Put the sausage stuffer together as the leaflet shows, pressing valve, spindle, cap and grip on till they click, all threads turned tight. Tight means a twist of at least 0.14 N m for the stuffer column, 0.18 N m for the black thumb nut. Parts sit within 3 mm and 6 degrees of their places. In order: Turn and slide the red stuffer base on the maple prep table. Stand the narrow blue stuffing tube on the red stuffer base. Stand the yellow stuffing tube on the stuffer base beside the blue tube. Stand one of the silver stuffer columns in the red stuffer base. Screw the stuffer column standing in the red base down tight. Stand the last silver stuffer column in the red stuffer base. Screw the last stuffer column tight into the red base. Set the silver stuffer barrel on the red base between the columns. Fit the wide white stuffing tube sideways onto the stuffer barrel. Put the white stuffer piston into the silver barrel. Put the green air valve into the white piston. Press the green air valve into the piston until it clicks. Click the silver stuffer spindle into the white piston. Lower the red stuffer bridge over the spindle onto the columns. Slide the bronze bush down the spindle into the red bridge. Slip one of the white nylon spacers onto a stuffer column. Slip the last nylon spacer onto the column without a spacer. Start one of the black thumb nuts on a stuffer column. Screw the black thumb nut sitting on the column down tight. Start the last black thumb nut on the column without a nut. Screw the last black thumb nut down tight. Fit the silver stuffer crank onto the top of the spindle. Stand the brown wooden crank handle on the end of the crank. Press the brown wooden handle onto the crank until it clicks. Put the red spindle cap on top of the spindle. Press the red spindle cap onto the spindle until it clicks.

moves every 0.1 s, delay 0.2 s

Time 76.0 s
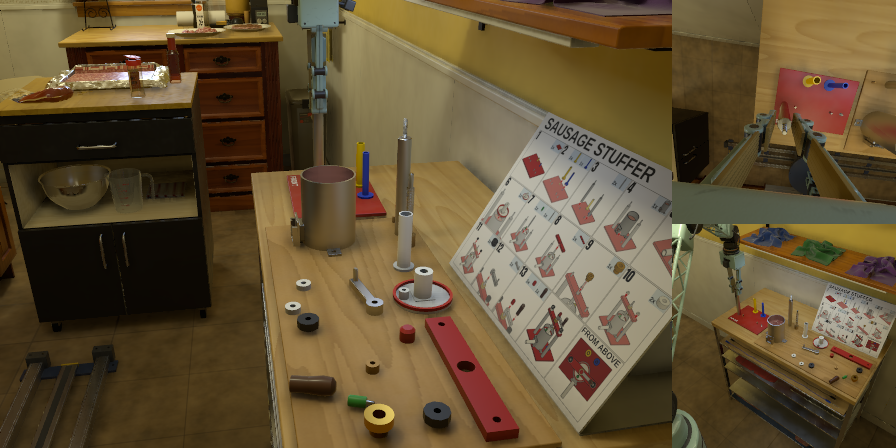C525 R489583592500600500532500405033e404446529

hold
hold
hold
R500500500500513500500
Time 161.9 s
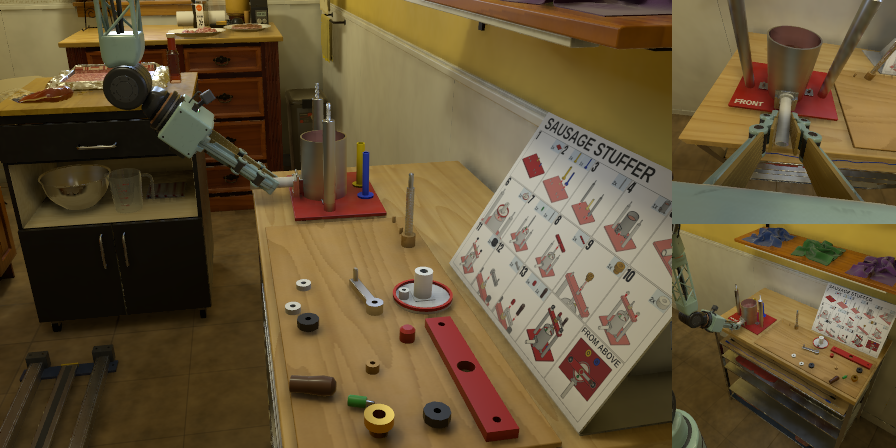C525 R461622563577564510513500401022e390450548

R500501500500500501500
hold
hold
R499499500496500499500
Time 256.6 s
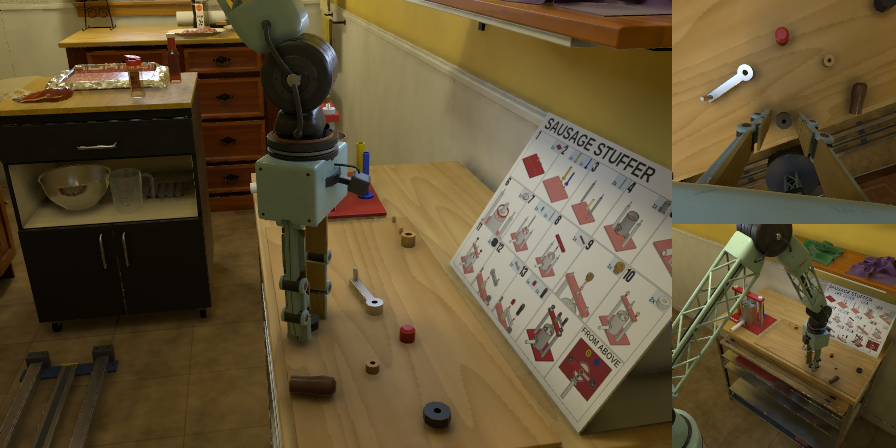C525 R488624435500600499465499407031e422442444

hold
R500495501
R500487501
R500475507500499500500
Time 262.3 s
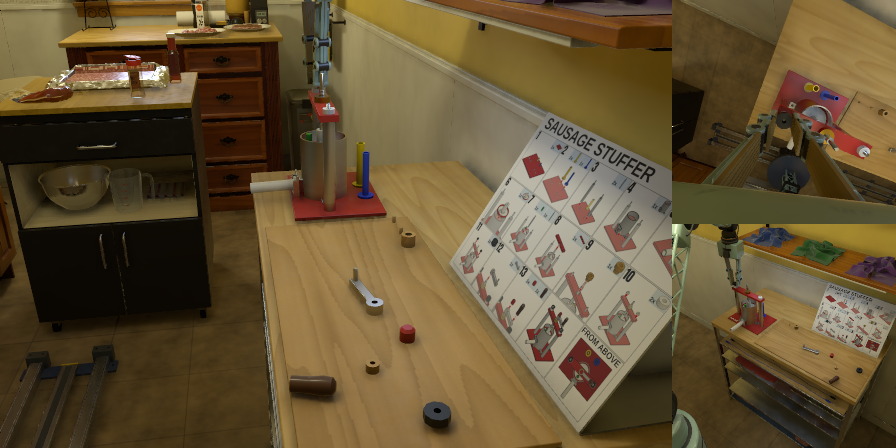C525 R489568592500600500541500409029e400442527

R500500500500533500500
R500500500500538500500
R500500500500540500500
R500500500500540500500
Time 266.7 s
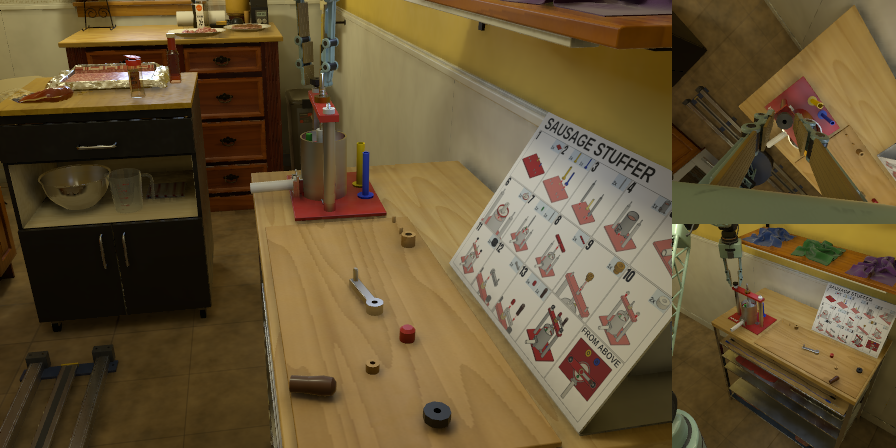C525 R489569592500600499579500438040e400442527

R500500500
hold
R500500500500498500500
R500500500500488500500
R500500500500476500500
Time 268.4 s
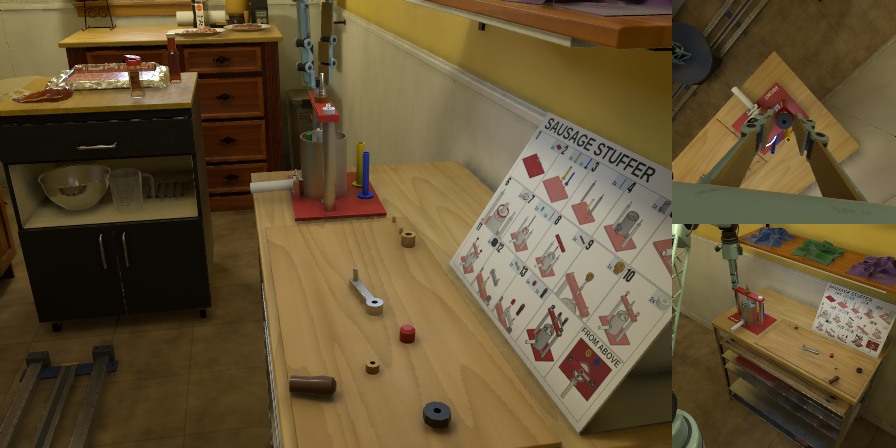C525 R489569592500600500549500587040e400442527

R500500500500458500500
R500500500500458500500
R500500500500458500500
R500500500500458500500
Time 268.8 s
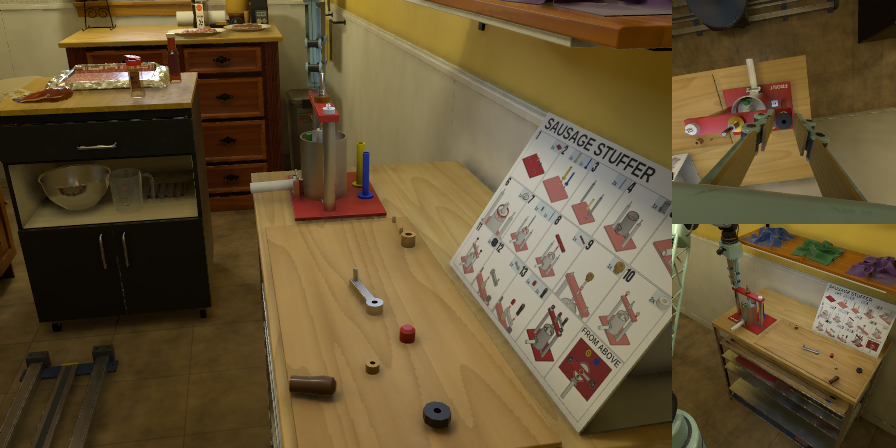C525 R489569592500600500489500599040e400442527

R500500500500458501500
R500499500500458500500
R501500500500458500500
R500500500500459500500
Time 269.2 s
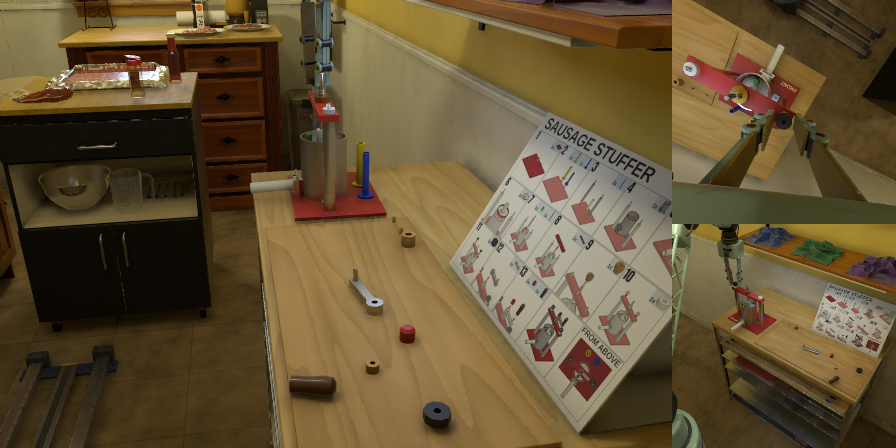C525 R489569592500600500439500579040e400442526

R500500500500458500500
R499500500500458500500
R500499500500458500500
R501500500499458500500
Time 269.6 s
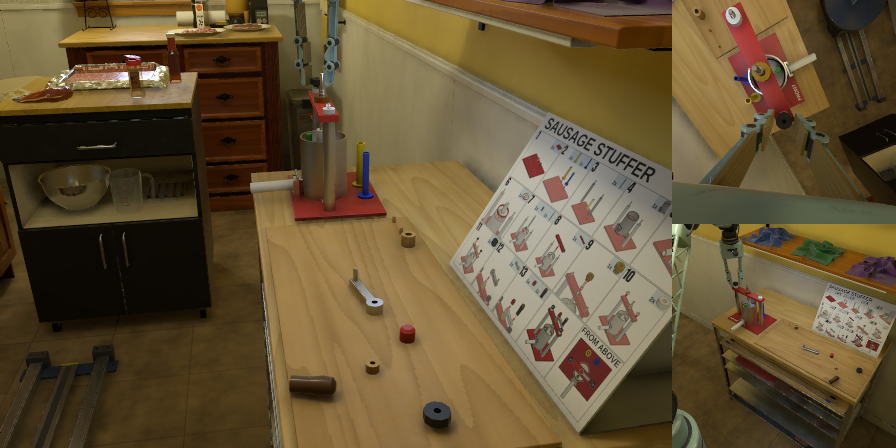C525 R489569592500600500404500528040e400442526

R500500500500458500500
R499500500500459500500
R500500500500459500500
R500500501500458500500
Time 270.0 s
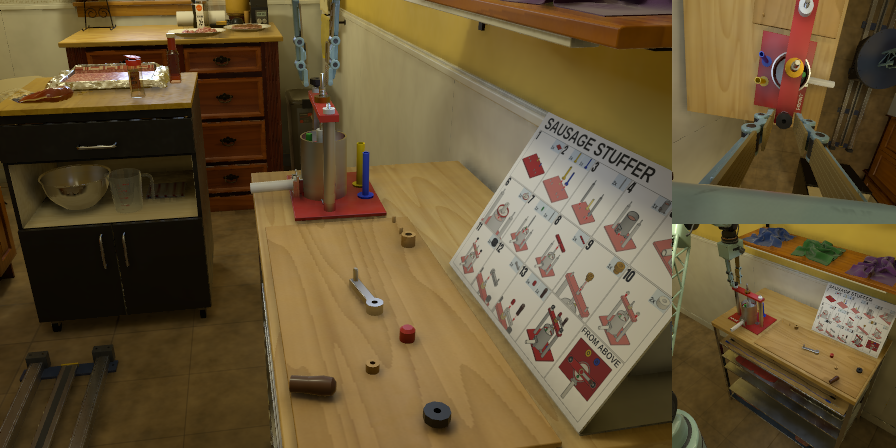C525 R489568592500600500408500460040e400442527

R500500500500458500500
R500500499500458500500
R500500500500458500500
R501500500500458500500
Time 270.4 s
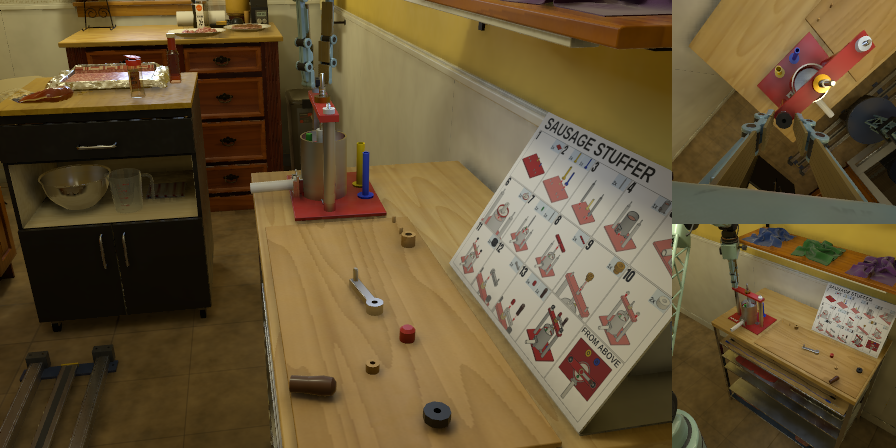C525 R489568592500600500443500418040e400442527

R500500500500458500500
R500500500500459500500
R500499500500464500500
R500499500500470500460
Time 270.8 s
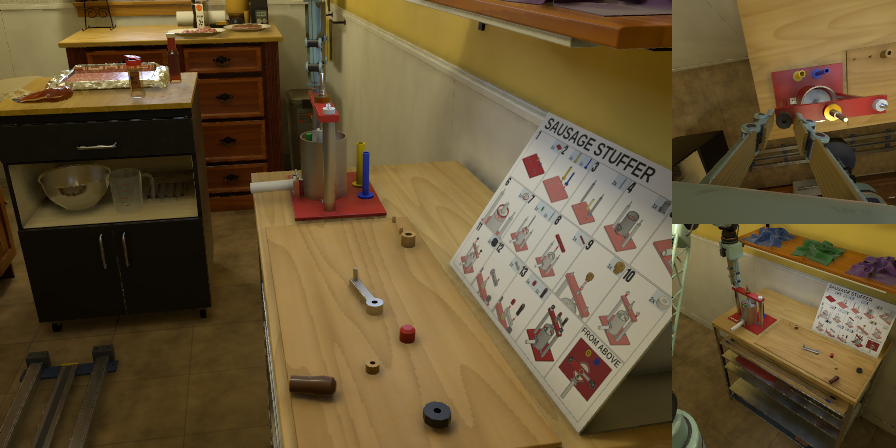C525 R489569592500600500509500400040e400442527

R500500500500483500500
R500500500500494500500
hold
hold
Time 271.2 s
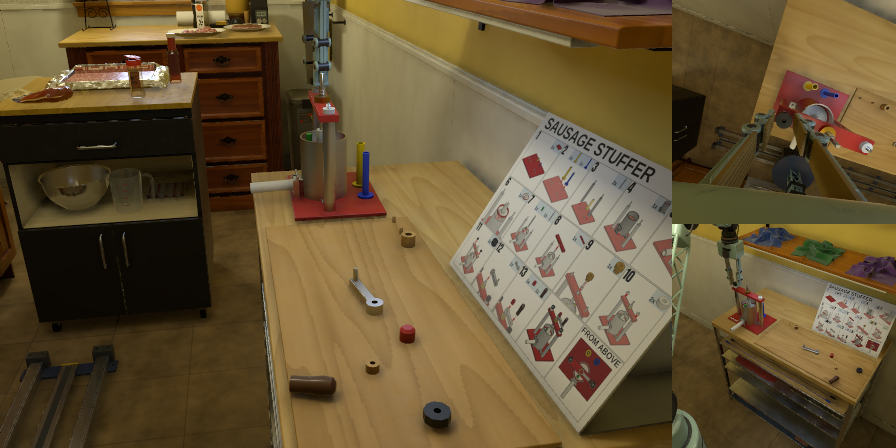C525 R489568592500600500537500407031e400442526

hold
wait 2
R500500500500512500500
R500500500500525500500
R500500500500535500500
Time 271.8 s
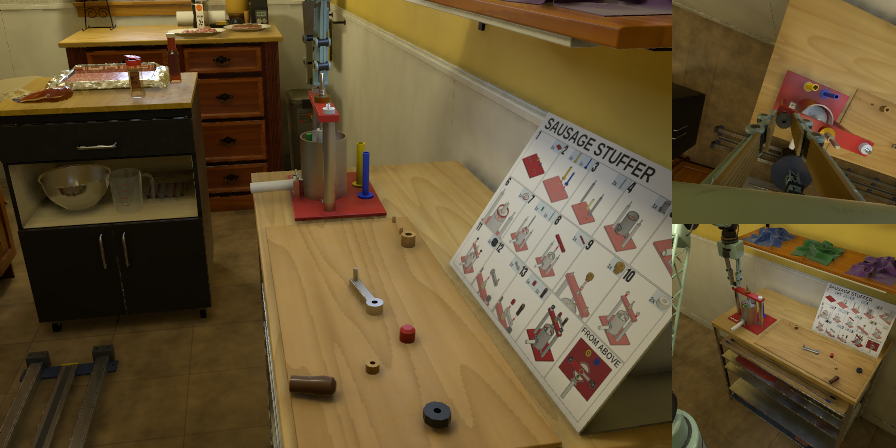C525 R489568592500600500535500406030e400442526

R500500500499540500500
R500500500499542500500
R500500500500542500500
R500500500500542500500
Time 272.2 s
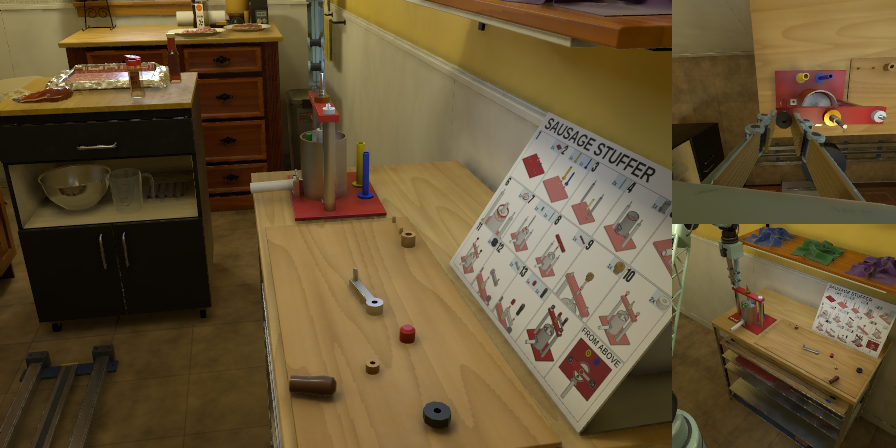C525 R489568592500600500483500401030e400442526

R500500500499542500500
R500500500499542500500
R500500500500542500500
R500500500500542500500
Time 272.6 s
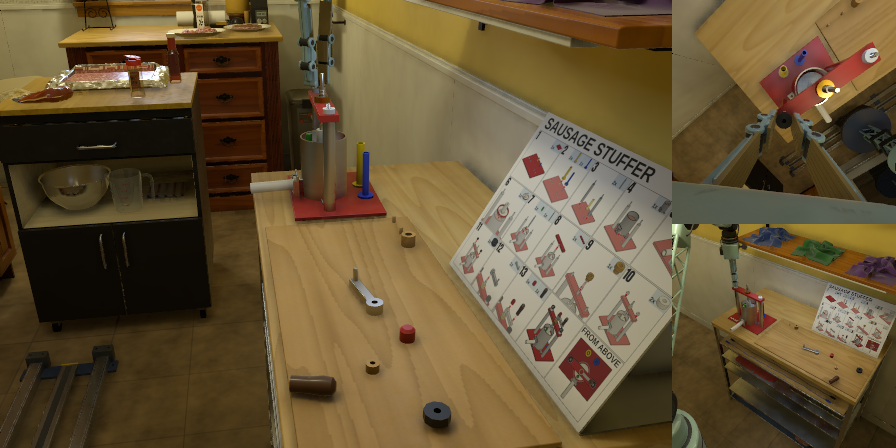C525 R489568592500600500428500430030e400442527

R500500500500542500500
R500500500500542500500
R500500500500542500500
R500500500500541500500
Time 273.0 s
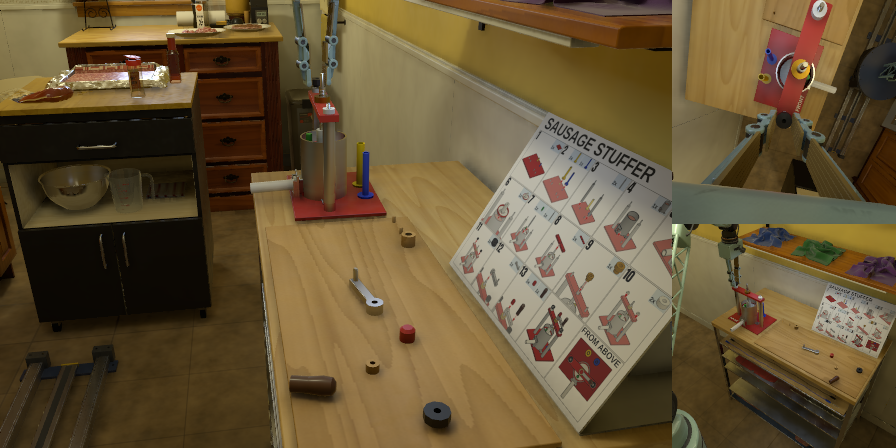C525 R489568592500600500400500494030e400442527

R500500500500542500500
R500500500500542500500
R500500500500542500500
R500500500500542500500
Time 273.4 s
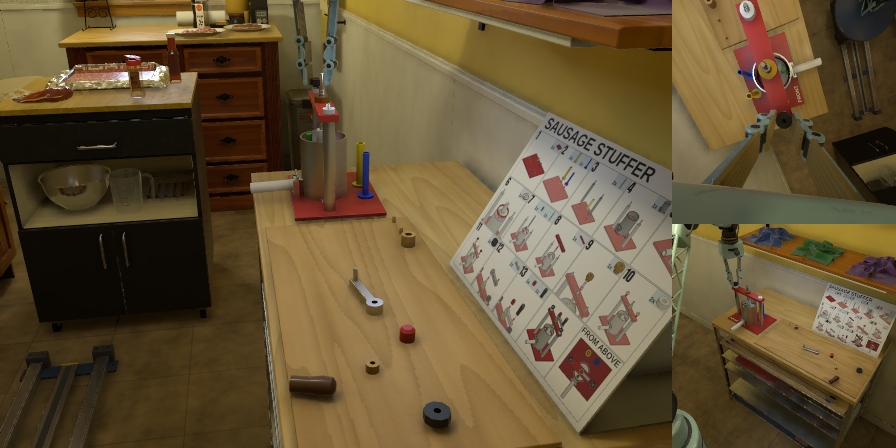C525 R489568592500600500415500553030e400442527

R500500500500542500500
R499500500500542500500
R499500500500542500500
R499500500500542500500
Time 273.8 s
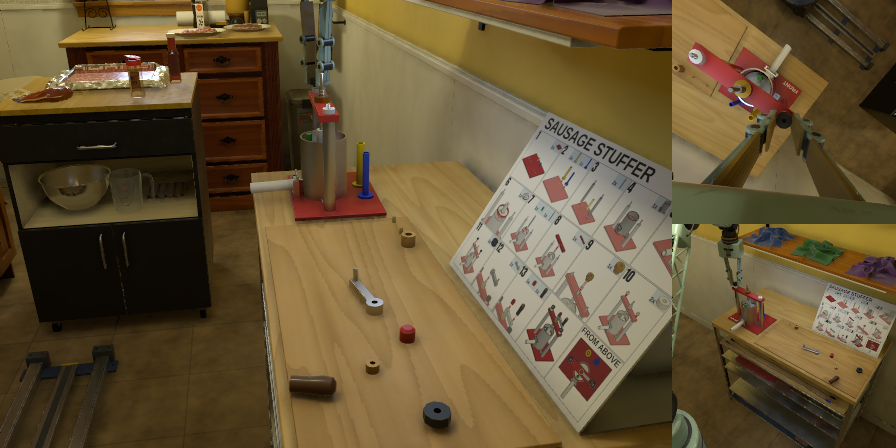C525 R489568592500600500462500593030e400442527

R500500500500542500500
R500500500500542500500
R499500500499542500500
R499500500499542500500
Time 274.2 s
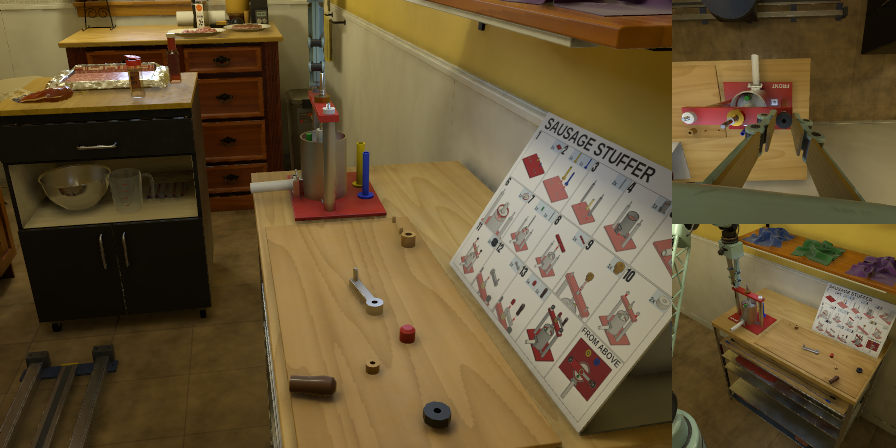C525 R489568592500600500524500597030e400442526

R499500500500542500500
R500500500500542500500
R500500500500542500500
R500500500500542500500
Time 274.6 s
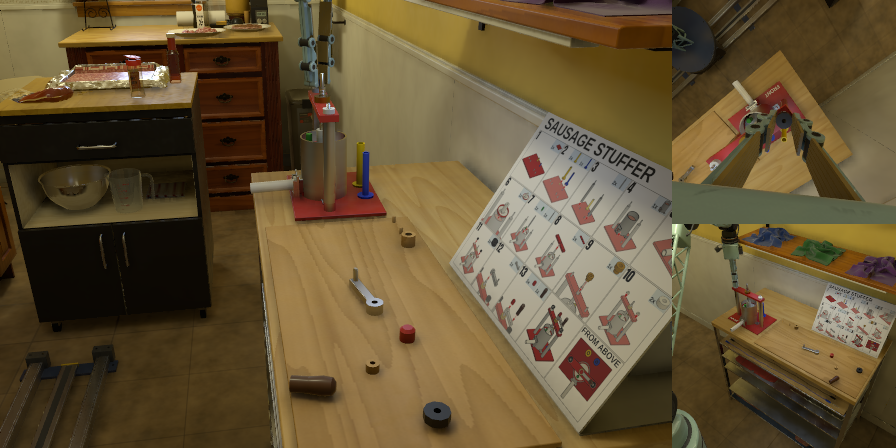C525 R489569592500600500576500565030e400442526

R499500500500542500500
R500500500500542500500
R500500500500542500500
R500500500500542500500
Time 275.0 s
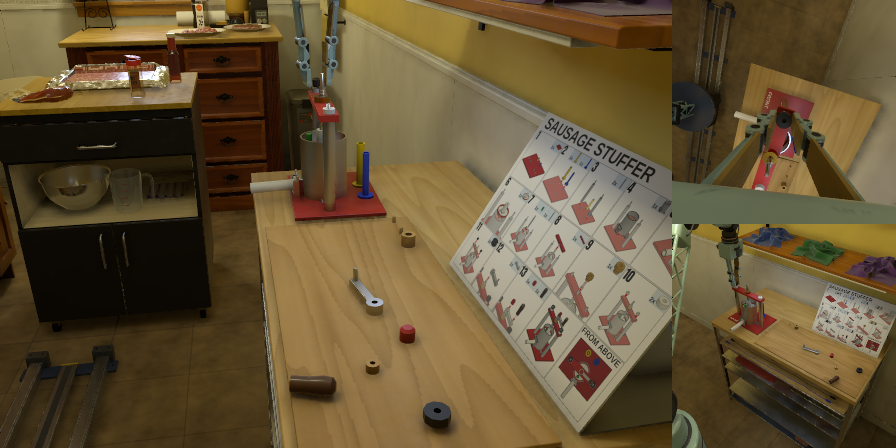C525 R489569592500600500599500516030e400442526

R500500501500541500500
R500500501500537500500
R500500500500530500510
R500500500500517500500
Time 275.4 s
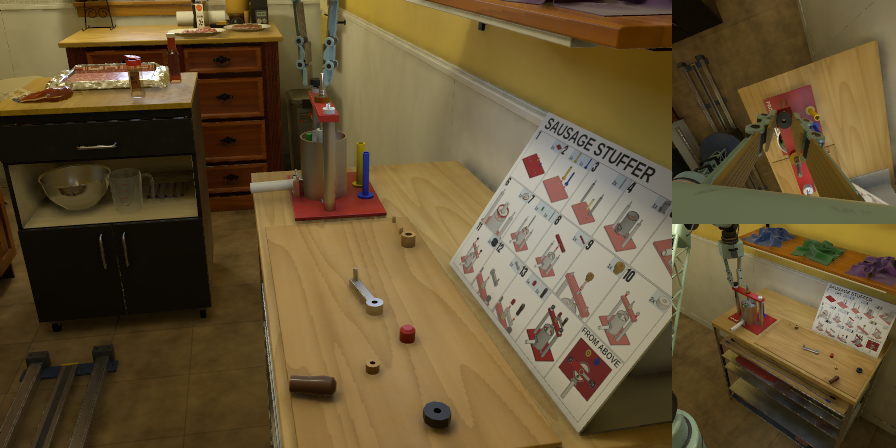C525 R489569592500600500590500456030e400442527

R500500500500506500500
hold
hold
hold
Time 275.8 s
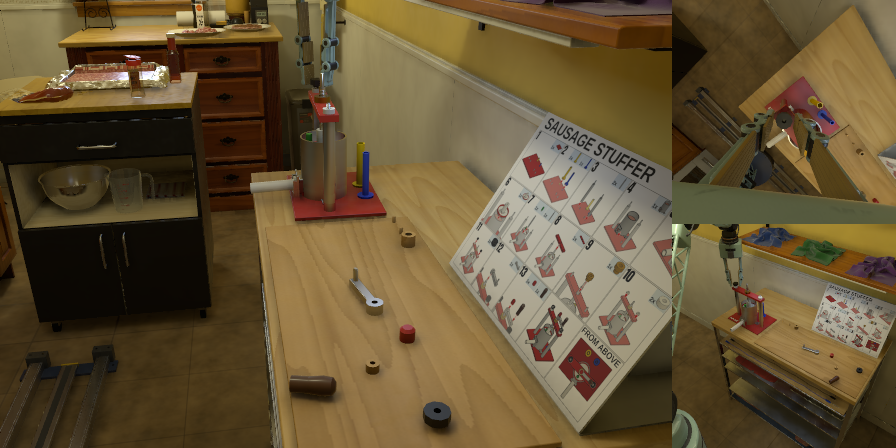C525 R489569592500600500578500437040e400442527

R500500500500488500500
R500500500500475500500
R500500500500465500500
R500500500500460500500
R500500500500458500500
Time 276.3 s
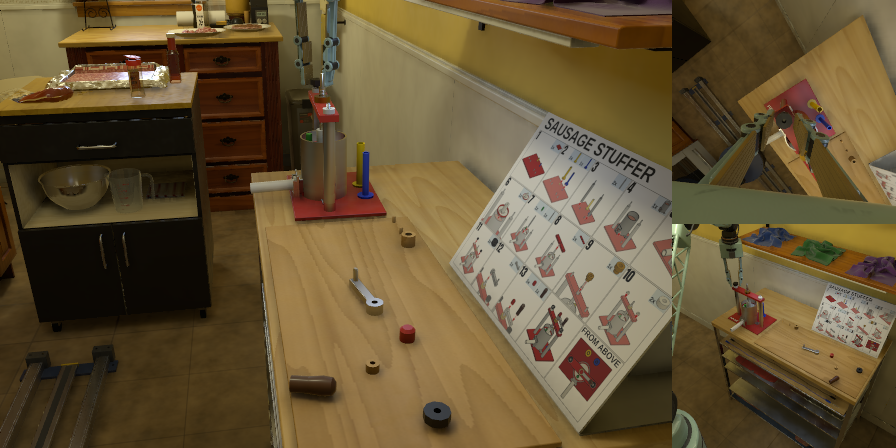C525 R489569592500600500591500458040e400442527

R500500500500458500500
R500500500500458500500
R500500500500458500500
R500500500500458500500
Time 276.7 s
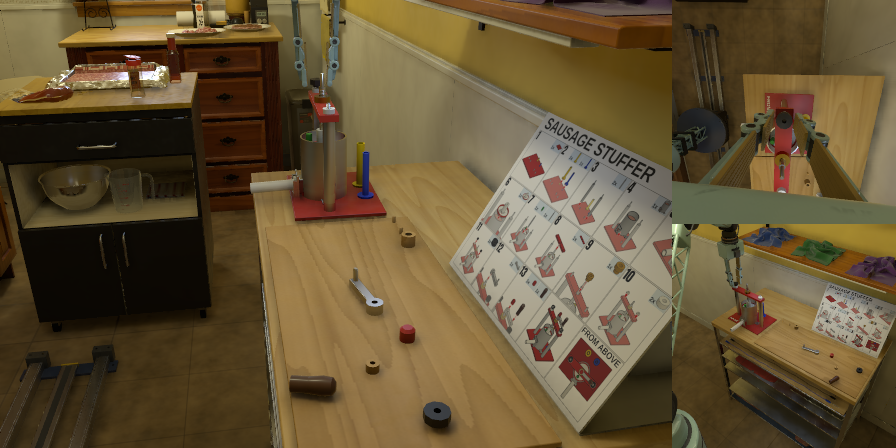C525 R489569592500600500598500519040e400442527

R500500500500458500500
R500500500500458500500
R500500500500458500500
R500500500499459500500
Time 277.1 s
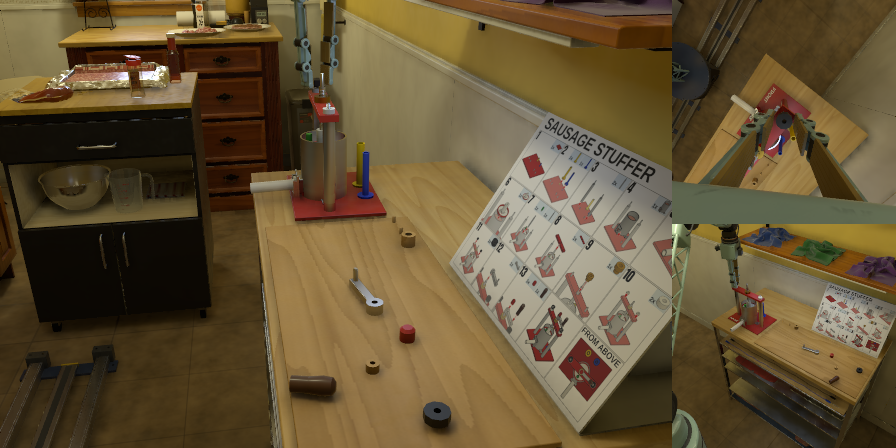C525 R489569592500600500563500578040e400442526

R500500500499459500500
R500500500500458501500
R500500500500458501500
R501500500500458500500
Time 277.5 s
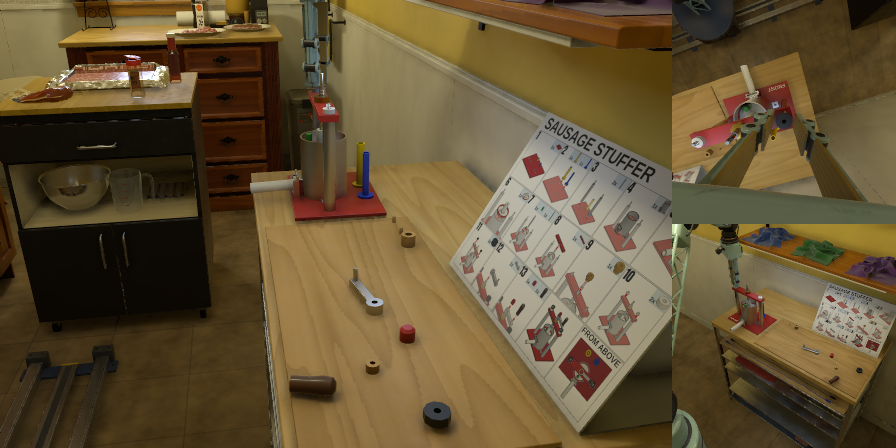C525 R489569592500600499513501599040e400442527

R500500500500458500500
R500500500500458500500
R500500500500459500500
R500500500500459500500
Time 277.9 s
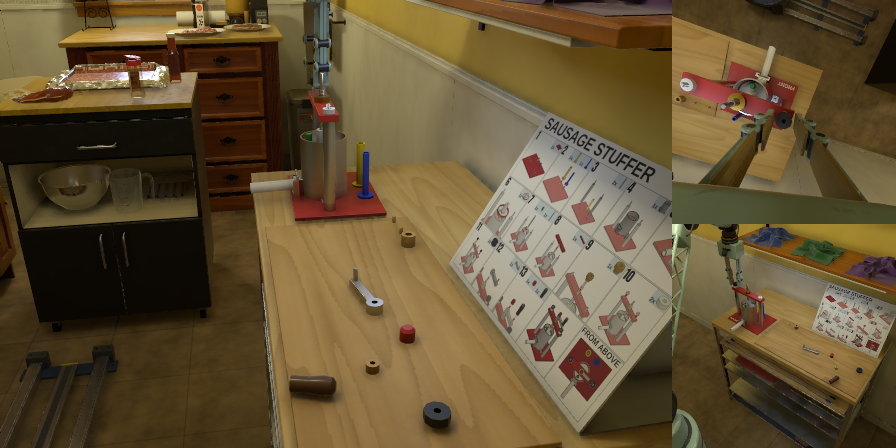C525 R489569592500600500452500588040e400442527

R500500500500458500500
R500500500500458500500
R500500500500458500500
R500500500500458500500
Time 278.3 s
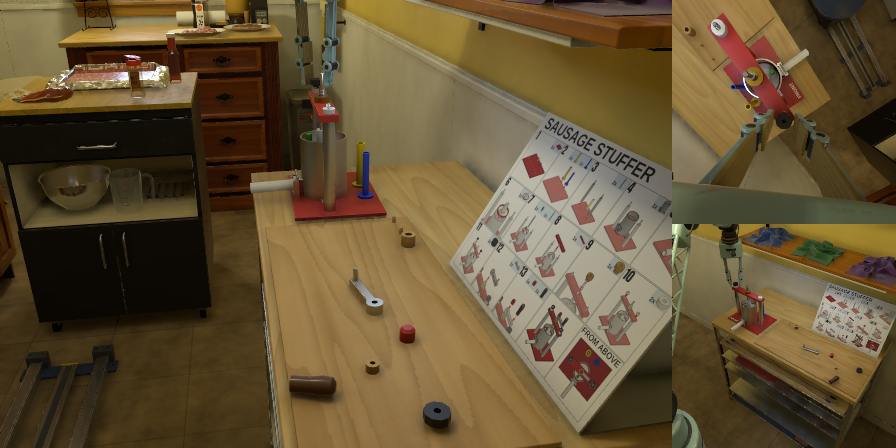C525 R489569592500600500407500537040e400442527

R500500500500458500500
R500500500500458500500
R500500500500458500500
R500500500500458500500
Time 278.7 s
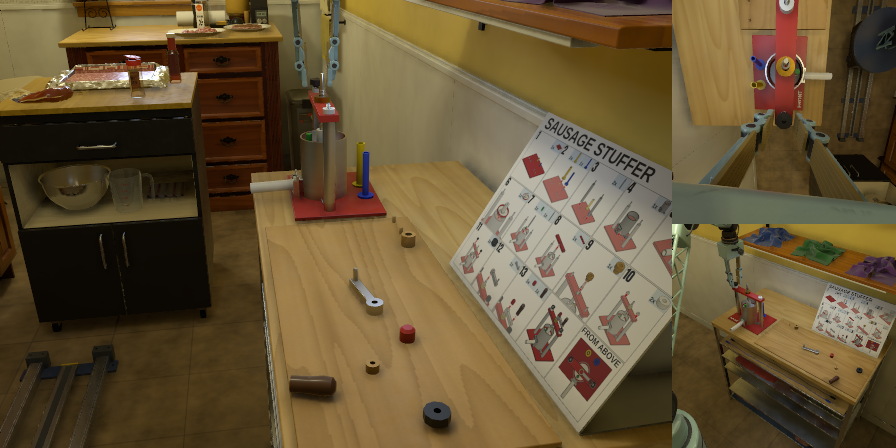C525 R489569592500600500402500483040e400442527

R500500500500458500500
R500500500500458500500
R500500500500459500500
R500500500500458500500
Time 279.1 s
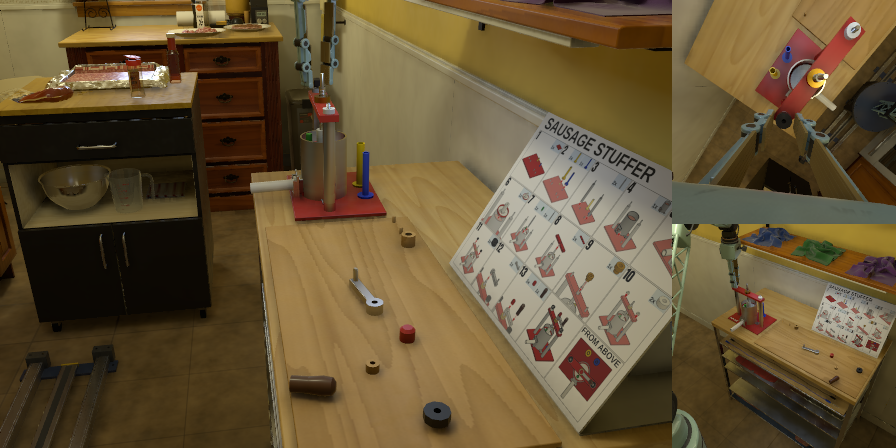C525 R489569592500600500436500423040e400442526

R500500500500458500500
R500500500499458500500
R500500500499459500500
R500500500500464500500
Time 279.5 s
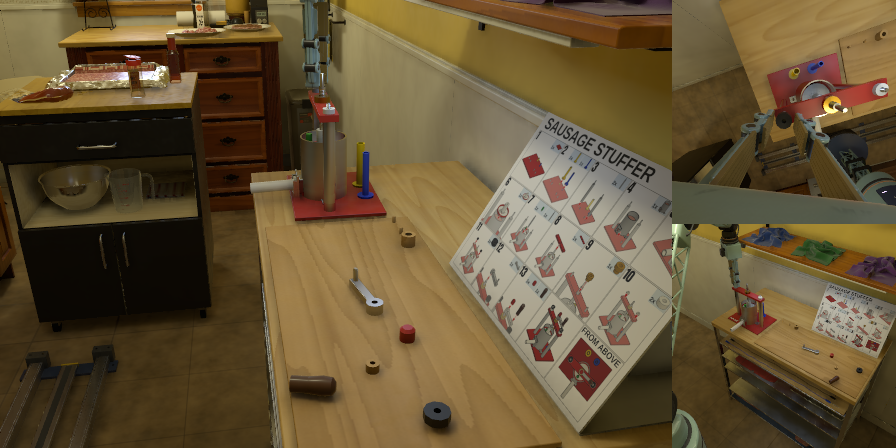C525 R489569592500600500486500401040e400442527

R500500500500470500460
R500500500500482500500
hold
hold
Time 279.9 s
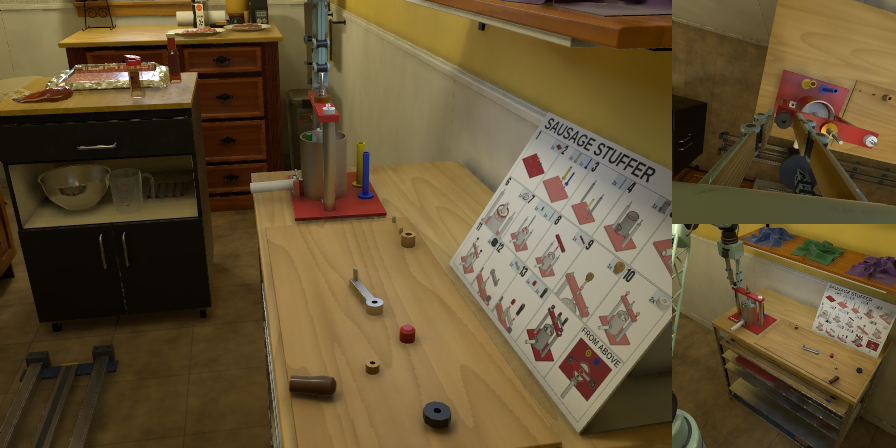C525 R489569592500600499535499406038e400442527

hold
hold
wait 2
R500500500500512500500
R500500500500525500500
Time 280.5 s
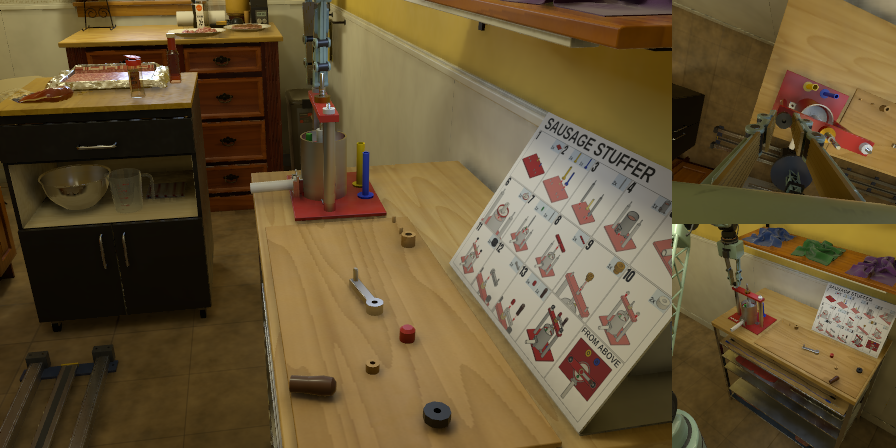C525 R489569592500600499537499407030e400442527

R500500500500535500500
R500500500500540500500
R500500500500542500500
R500500500500541500500
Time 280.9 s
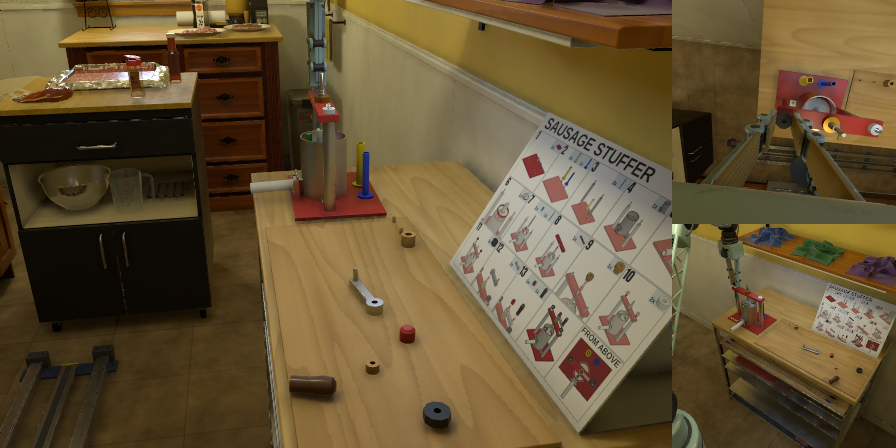C525 R489569592500600499498499400030e400442527

R500500500500542500500
R500500500500542500500
R500500500500542500500
R500500500500542500500
